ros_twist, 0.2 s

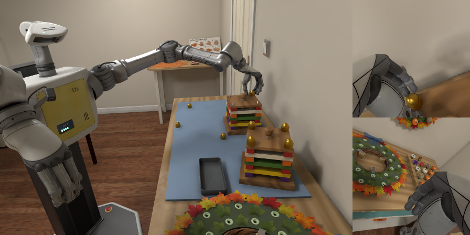R 544 -341 260, 0 0 -100, 98 -17 0, 30, tips 15 28 134, 25 73 135, 7 74 135, -11 74 132. L 731 577 171, 0 -1 -100, -79 -62 1, 35, tips 14 -25 134, 25 -76 135, 6 -76 136, -12 -78 132. Base. Camera 928 -536 558, -46 79 -42, 88 47 -8

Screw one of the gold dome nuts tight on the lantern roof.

right_twist: {linear: {x: 0.000, y: 0.000, z: 0.000}, angular: {x: 0.00, y: 0.00, z: 0.00}}
right_gripper: {position: 0.030}
right_thumb: {thumb_x: 0.000, thumb_y: 0.000, thumb_z: 0.000}
right_index: {index_x: 0.000, index_y: 0.000, index_z: 0.000}
right_middle: {middle_x: 0.000, middle_y: 0.000, middle_z: 0.000}
right_ring: {ring_x: 0.000, ring_y: 0.000, ring_z: 0.000}
left_twist: {linear: {x: 0.000, y: 0.003, z: 0.002}, angular: {x: 0.00, y: 0.00, z: 1.78}}
left_gripper: {position: 0.035}
left_thumb: {thumb_x: -0.001, thumb_y: -0.006, thumb_z: -0.002}
left_index: {index_x: 0.000, index_y: 0.000, index_z: 0.000}
left_middle: {middle_x: 0.000, middle_y: 0.000, middle_z: 0.000}
left_ring: {ring_x: 0.000, ring_y: 0.000, ring_z: 0.000}
cmd_vel: {linear: {x: 0.000, y: 0.000}, angular: {z: 0.00}}
